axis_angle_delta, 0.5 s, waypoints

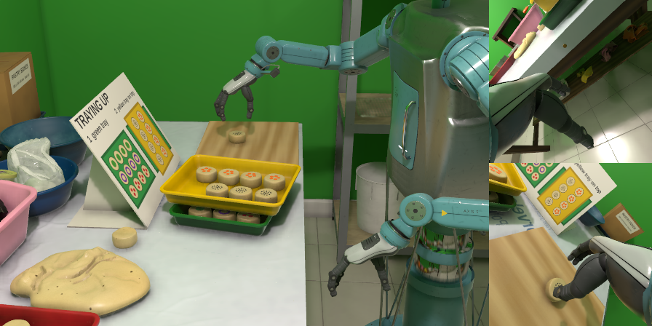R 527 -400 885, 0 0 -100, 99 14 0, 64, tips 15 7 124, 21 86 126, 4 86 125. L 275 240 695, 0 0 -100, -100 0 0, 96, tips 15 12 123, 21 -106 124, 4 -106 125. Base. Camera 560 1309 1449, -3 -92 -39, -100 4 -1

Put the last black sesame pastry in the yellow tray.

right position: -0.4 -2.6 -4.5; rotation: -0.17 -0.09 -0.98 1.7; gripper: 6.5; thumb: 0.0 0.0 0.0; index: 0.1 0.0 0.0; middle: -0.1 0.0 0.0
left rotation: 0.70 0.68 -0.20 0.1
base: 0.0 0.0 0.0
